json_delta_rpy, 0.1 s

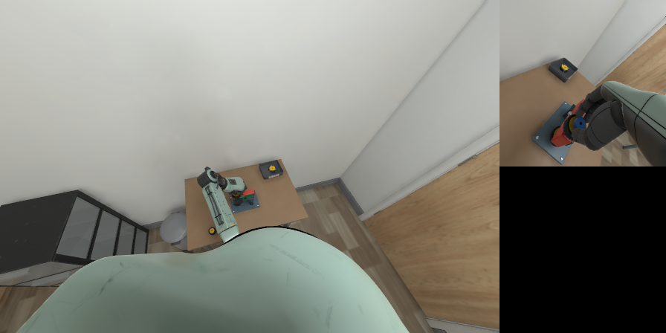R 459 298 170, -2 1 -100, 73 -68 -2, 23, tips 22 35 148, 31 77 149, 8 77 149, -13 52 67. Base. Head 26 54. Camera 97 34 1024, 53 26 -81, 44 -90 0

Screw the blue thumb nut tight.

{"arm": {"position": {"x": -0.1, "y": -0.8, "z": -0.2}, "rotation": {"roll": 0.0, "pitch": 0.0, "yaw": 8.4}, "grip": 0.25}}
